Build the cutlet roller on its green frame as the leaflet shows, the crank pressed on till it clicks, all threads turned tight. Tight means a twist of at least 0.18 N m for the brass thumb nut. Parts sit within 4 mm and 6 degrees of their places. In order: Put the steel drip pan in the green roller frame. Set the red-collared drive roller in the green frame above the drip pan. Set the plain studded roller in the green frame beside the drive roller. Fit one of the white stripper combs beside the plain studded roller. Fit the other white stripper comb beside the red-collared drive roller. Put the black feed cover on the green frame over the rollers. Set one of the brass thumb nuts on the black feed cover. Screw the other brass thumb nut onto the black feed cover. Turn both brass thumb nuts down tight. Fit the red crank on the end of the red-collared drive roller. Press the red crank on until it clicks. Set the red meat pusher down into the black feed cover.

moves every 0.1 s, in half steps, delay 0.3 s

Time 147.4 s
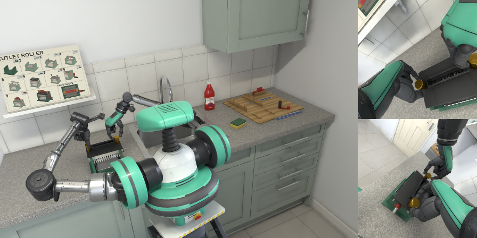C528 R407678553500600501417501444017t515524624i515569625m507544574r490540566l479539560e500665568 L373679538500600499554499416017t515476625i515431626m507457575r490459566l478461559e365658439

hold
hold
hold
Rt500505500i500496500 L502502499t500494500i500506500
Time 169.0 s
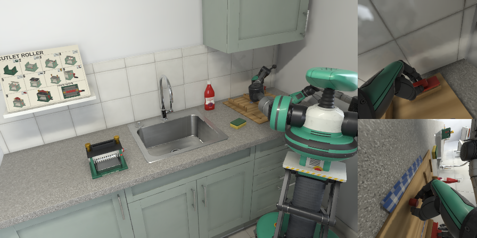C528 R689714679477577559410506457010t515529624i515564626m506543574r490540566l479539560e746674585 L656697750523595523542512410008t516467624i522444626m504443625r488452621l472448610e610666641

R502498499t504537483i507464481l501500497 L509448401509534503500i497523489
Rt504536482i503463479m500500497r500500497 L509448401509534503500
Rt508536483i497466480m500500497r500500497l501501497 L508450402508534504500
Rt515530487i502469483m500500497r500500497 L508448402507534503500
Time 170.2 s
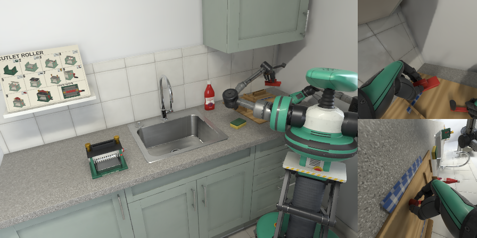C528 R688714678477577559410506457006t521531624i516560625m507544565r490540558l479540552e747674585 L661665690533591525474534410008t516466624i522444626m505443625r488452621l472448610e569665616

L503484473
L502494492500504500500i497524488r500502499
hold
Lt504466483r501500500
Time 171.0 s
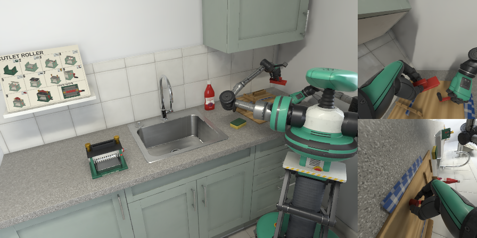C528 R688714678477577559410506457007t519531624i516560626m507545563r490542556l478542551e747674585 L662658676536591523458538417008t516466624i522444626m505443625r488454619l472448610e567665612

hold
Lr500499500
hold
hold
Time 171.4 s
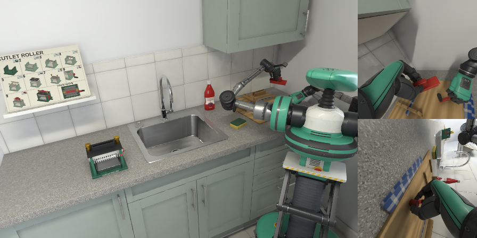C528 R688714678477577559410506457007t517530624i516560625m507545563r490542556l478542551e747674585 L662658676536591523458538417008t516466624i522444626m505443625r488454620l472448610e567665612

R499498498t500512496i502488496 Lr500502499
R499498496t500503499i500497499
Rt500499500i500501500
R502498499501502502500t501499500i500501500 Lr500499501
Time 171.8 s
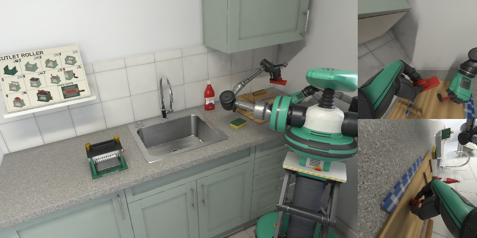C528 R688714678477577559410506457007t517530624i516561626m507545563r490542556l478542551e747674585 L662658676536591523458537417008t516466624i522444626m505443625r488454619l472448610e567665612

R498498501500514507500t500498500i500502500
R498500501497526514500t500498500i500502500
R498500501497532517500t499494500i499507500m500500502r500499502l500499501
R498500501497532517500t499495500m500497504r501497503l501497503e535502483
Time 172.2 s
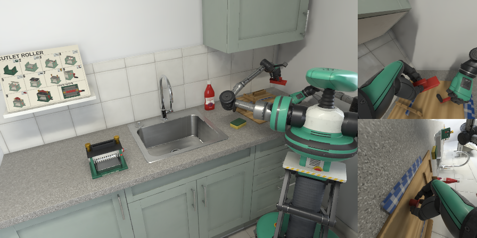C528 R688714678479577560407503463011t517528624i516563626m507545563r490542556l478542551e749674584 L662658676536591523458538417008t516466624i522444626m505443625r488454620l472448610e567665612

R500500500498520511500t499498500m500499507r500498506l501498505
Rm500500504r500499504
R500500500t499501500m500501505r500500503
Rm500499503r500500502l500501503
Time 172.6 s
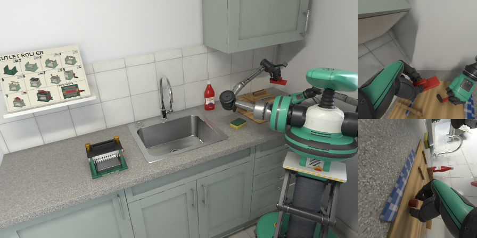C528 R689714679483576563402494480018t516523624i515570626m507543568r490540560l479539555e755675581 L662658676536591523458538417008t516466624i522444626m505443625r488454620l472448610e567664612

Rm500499503r500500502
Rm500500502r500500502l500500502
R499500498500502500500t499503500i500495500m499501503r500500503l500499502
R500500500500506500500t500505500i501493500
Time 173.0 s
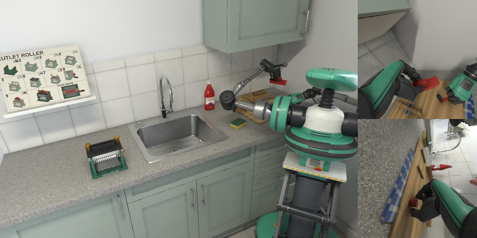C528 R688714679482576563402494480017t515524624i515570626m507542572r490540563l478540558e755676581 L662658676536591523458537417008t516466624i522444626m505443625r488454620l472448610e567664612

R502500499499510498500t500505500i501493500
Rt500505500i501493500
R501498497500504500500t500504500i500493500
Rt501506498i501491497m500500499
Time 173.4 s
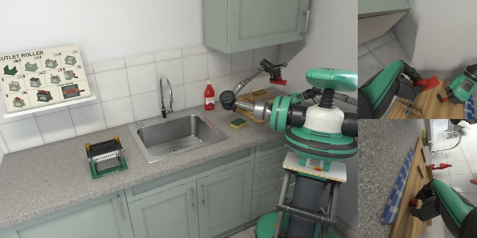C528 R689714679485576563401494484010t515528624i516564626m506543574r490540566l478539559e756675581 L662658676536591523458537417008t516466624i522444626m505443625r488454620l472448610e567664612

Rt502521493i503478491m500500497r500501498l501501498
Rt504535484i507467482r500500497
R500498500t504539482i507466481m500500497l501501497 Lt503466484r500500499
Rt505539482i507465481m500500497r500500497
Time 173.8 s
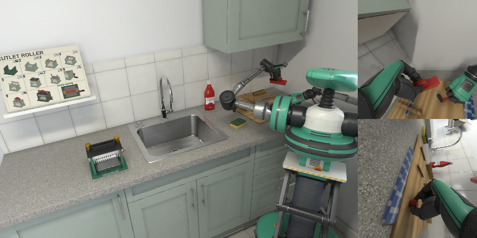C528 R689714679486576563401494486008t515529624i516560625m506544574r490540566l478539559e757674580 L662658676536591523458538417008t516466624i522444626m505443625r488454620l472448610e567664612

Rm500500497r500500497l500500498
Rm500500497r500500497l500500498 Lr501502499
Rm500500497r500500497l500500498
R500498500
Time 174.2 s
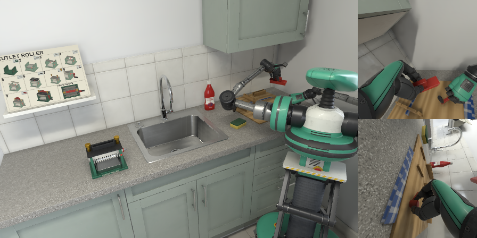C528 R689714679486576563401494486006t514530624i516559625m506544570r490540562l479540556e757674580 L662658676536591523458538417008t516466624i522444626m505443625r488454619l472448610e567664612

R500484500497504502500m500500497r500501497l500501498
R499470498490512507500
R499470496484520511500t508538481m500500497l500501498
R498476494479524512500r499501499l500501498
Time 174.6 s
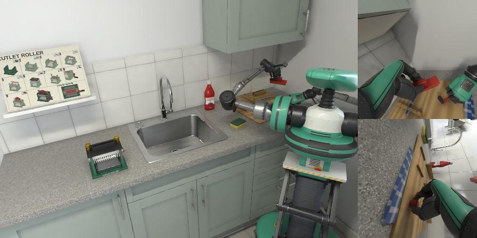C528 R689712679487577562401493488006t513531624i516559625m506544566r490541558l478541553e757674580 L662658676536591523458537417008t516466624i522444626m505443625r489454619l472448610e567664612

R499480496477528513500
R498480497477530516500t509537482m500501498r500501499
R499482496477528516500e503472498
R498480494477528516500e500468500
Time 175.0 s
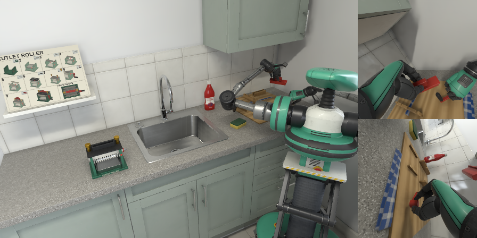C528 R689708678489584553401484505005t513531624i516560626m506544564r490542557l478542551e757669580 L662658676536591523458538417008t516466624i522444626m505443625r489454619l472448610e567664612

R499480496477528516500i507465480r500501499e501470497
R499480496477528516500
R499482496477528516500
R499482496477528516500
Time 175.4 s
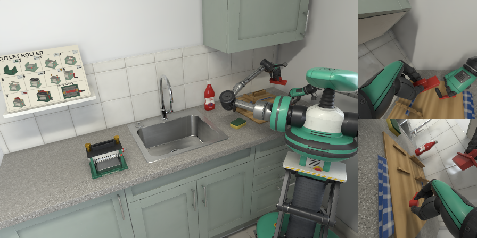C528 R688704676489591541407476529006t515531624i516560625m506545562r490542556l478542551e758663580 L662658676536590523458538417008t516466624i522444626m505443625r489454619l472448610e566664612

R499482496477528516500
R499482496477530516500
R499482496477530516500
R499480496479528515500
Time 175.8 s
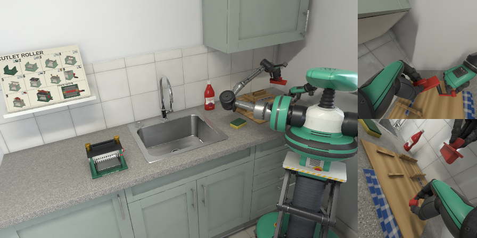C528 R688701675485595527418473551006t517531624i516560625m506545562r490543556l478542551e758658579 L662658676536591523458537417008t516466624i522444626m505443625r489454619l472448610e566664612

R499482496477528513500
R501482494476528514500e491466497
R501482494477528516500e491466497
R502482496477528516500
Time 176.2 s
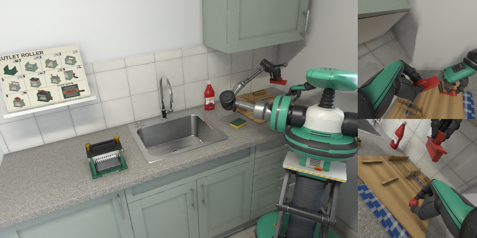C528 R688697674479597515434475571006t517531624i516560625m506545562r490543556l478542551e757652578 L662658676536591523458537417008t516466624i522444626m505443625r489454619l472448610e566664612

R502484496477528516500
R502482496477528516500t503537482
R501482494477528516500
R501482494476530514500
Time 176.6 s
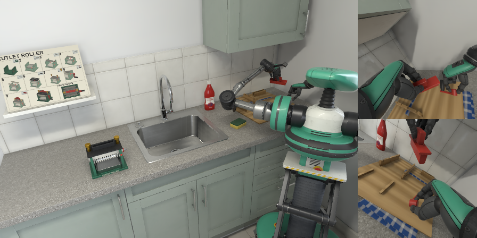C528 R687694672470595503453482586006t517531624i516560625m506545562r490543556l478542551e756646577 L662658676536591523458538417008t516466624i522444626m505443625r489454619l472448610e566664612

R501484494477530513500
R501484494479528515500
R501484494477528516500
R503482493477528516500
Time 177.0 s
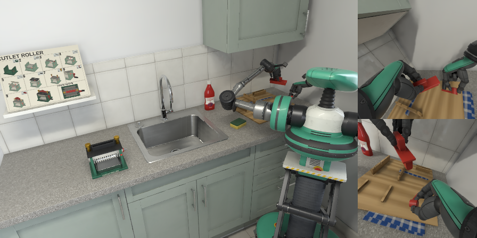C528 R687690671460591495474494596006t516531624i516560625m506545562r490543556l478542551e754641576 L662658676536591523458537417008t516466624i522444626m505443625r489454619l472448610e566664612

R501484494476528514500e497490495
R500484493476528514500
R500484493477528516500e503498498
R502482492479528515500e505496497
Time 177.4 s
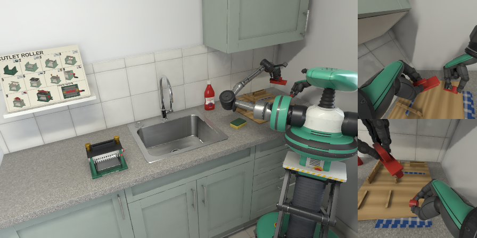C528 R687687670448585490494509599006t515531624i516560625m506545562r490543556l478542551e753638575 L662658676536591523458538417008t516466624i522444626m505443625r489454619l472448610e566664612

R503484493477528516500e499492496
R503486493477528516500e497488495
R500484493477528516500e503498498
R500484493476528514500e503500498
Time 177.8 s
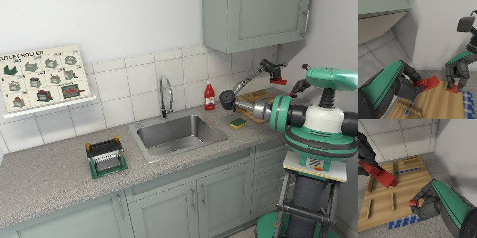C528 R687683668436576488513526596006t515531624i516560625m506545562r490543556l478542551e754637574 L662658676536591523458537417008t516466624i522444626m505443625r489454619l472448610e566664612

R502486492476528514500
R502484492479528515500
R500484490477528516500e505498497
R502484492477528516500e506502498
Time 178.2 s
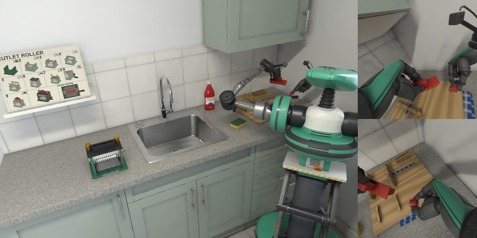C528 R687680667426567490528544585006t515531624i516560625m506545562r490543556l478542551e754636573 L662658676536591523458537417008t516466624i522444626m505443625r489454619l472448610e566664612

R500484493477528516500
R499486491479526515500e503498498
R500488493482522513500e507506500
R501490494485516510500e506506501
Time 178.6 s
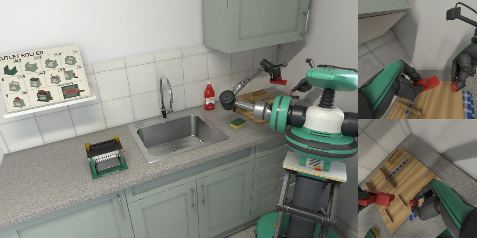C528 R686676665417556496538561570006t515531624i516560625m506545562r490543556l478542551e755635572 L662658676536591523458537417008t516466624i522444626m505443625r489454619l472448610e567664612

R501494497e502502499 Lt502467485m499513493
hold
R499500498500500500500
hold
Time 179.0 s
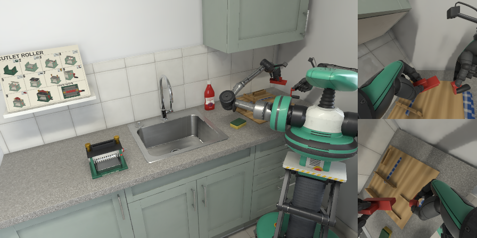C528 R686674665413550501541570558006t515531624i516560625m506545562r490543556l478542551e756636572 L662658676536591523458538417008t516466624i522444626m505443625r489455619l472448610e566664612

Lm502511494r500499501
B499501500
B497503502
B494506506
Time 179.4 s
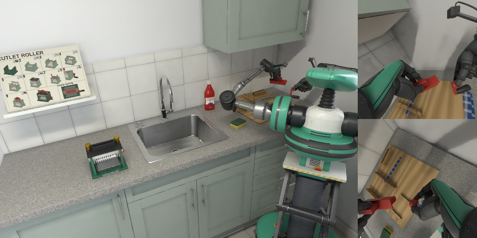C528 R686674664413550501541570558006t515531624i516560625m506545562r490543556l478542551e756636572 L662658676536591523458538417007t517466624i522444626m503444625r489456618l472448610e567664612

R497498499 B490511511
B485516515
L493498497 B480521519
B476524523
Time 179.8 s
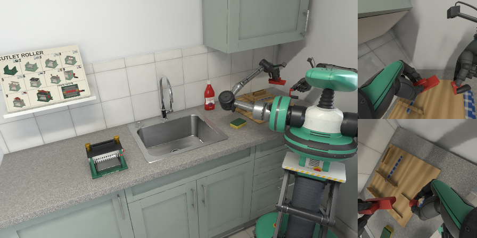C528 R681674664413550500540570558006t515531624i516560625m506545562r490543556l478542551e752636573 L657658675535591523459537417008t517466624i522444626m503444625r489456618l472448610e562664610

B473527527
B470530530
Lt501466484i498525487 B467533532
B465535533
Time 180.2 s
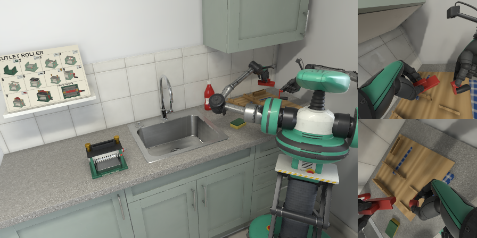C528 R655674660414550493536570561006t515531624i516560625m506545562r490543556l478542551e736636574 L630658670533591526466537414008t517466624i522444626m503444625r489456618l472448610e544664599

B464536535
B463537536
Lt500467484i499525488r499498501 B462537536
B463537535
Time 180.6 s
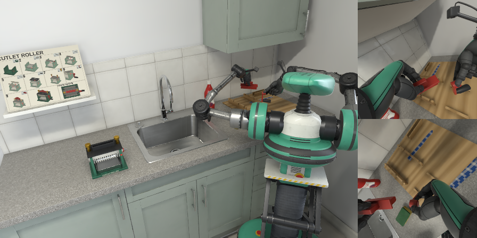C528 R627674654415550486530570564006t515531624i516560625m506545562r490543556l478542551e711636575 L601658661531591529473537411007t517466624i520443626m503444625r489456618l472448610e518664581

B465535535
B466534533
B468532531
B471529528
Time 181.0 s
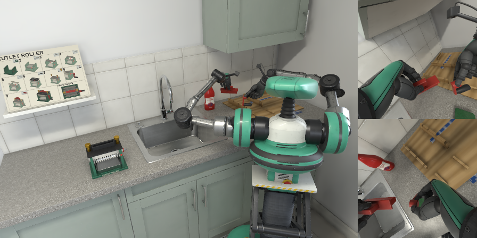C528 R593674642417550477524570567006t515531624i516560625m506545562r490543556l478542551e686636573 L566658647528590532483538409008t516466624i521444626m503444625r488455619l472448610e493664559

B475525525
B479522521
B483518517
B487514513
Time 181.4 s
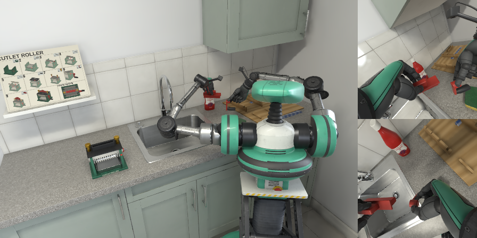C528 R567674630419550470518570569006t515531624i516560625m506545562r490543556l478542551e665636569 L540658633526590534490538408008t516466624i521444626m503444625r488455619l472448610e474664539

B491509509
hold
B498503502
B498507505
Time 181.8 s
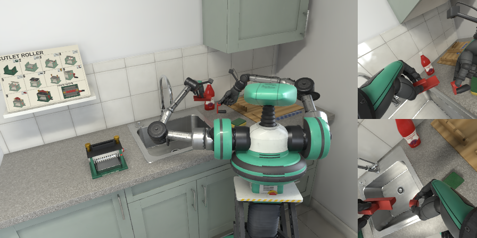C528 R554674624420550467515570570006t515531624i516560625m506545562r490543556l478542551e655636567 L528658625524590535494538408008t516466624i521444626m503444625r488455619l472448610e466664529

B495513510
B493519514
B491525518
B489530522
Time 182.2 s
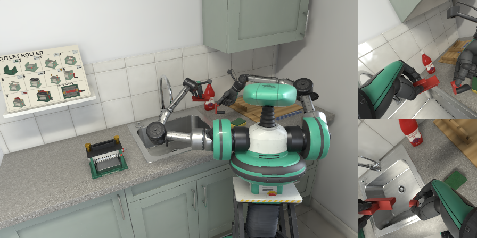C528 R551674624420550465514570570006t515531624i516560625m506545562r490543556l478542551e651636567 L525658624523591535495537407008t516466624i521444626m503444625r488455619l472448610e462664526

B487534525
Lt500467485m502512494 B485538528
B484541531
B483544534
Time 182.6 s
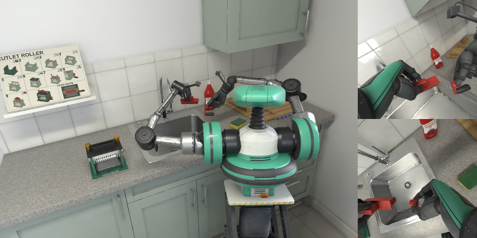C528 R530674617423550461509570570006t515531624i516560625m506545562r490543556l478542551e634636567 L503658616521591537501537407008t516466624i521444626m503444625r488455619l472448610e448664515

B482546535
B481548536
B481548536
B481548536
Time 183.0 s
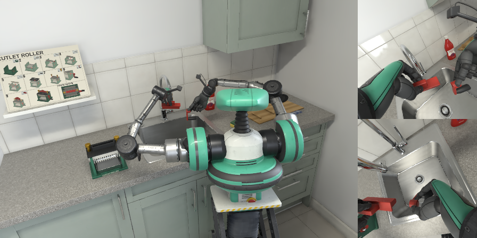C528 R499674605427550453503570571006t515531624i516560625m506545562r490543556l478542551e608636566 L473658602517591539510537408008t514467624i521445626m506443625r488454619l472448610e428664495

B482547536
Lt503466484r501502499 B482546535
B483543533
B484540530
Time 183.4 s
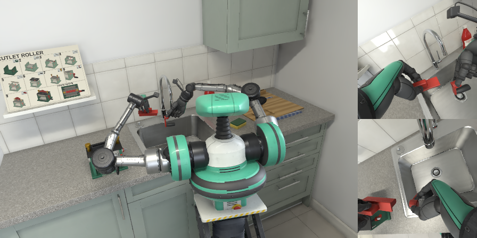C528 R467674588432550446495570571006t515531624i516560625m506545562r490543556l478542551e580636561 L441658582513591540520537409008t514467624i521445626m506443625r488454620l472448610e408664472

B486536528
B488532524
B490528521
B492523517
